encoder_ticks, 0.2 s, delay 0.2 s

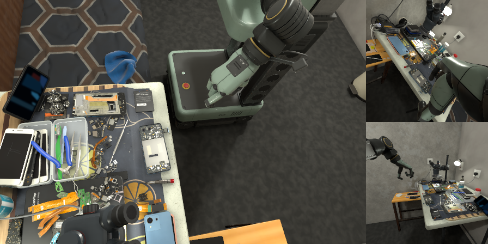R joints -71 106 53 94 -26 -81 44, 315 549 214, -2 -3 -100, 91 41 -3, 35, tips 16 12 114, 16 80 112, 6 44 74, -10 40 66. Torso joints 516. Camera 540 828 725, -20 -40 -90, -97 17 14
1246,3252,53,94,1757,1121,2551,35,16,12,114,16,80,112,6,44,74,-10,40,66,516

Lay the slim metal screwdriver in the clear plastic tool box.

1323,3194,68,108,1910,1268,2269,13,17,28,106,17,64,108,6,44,75,-10,40,66,516
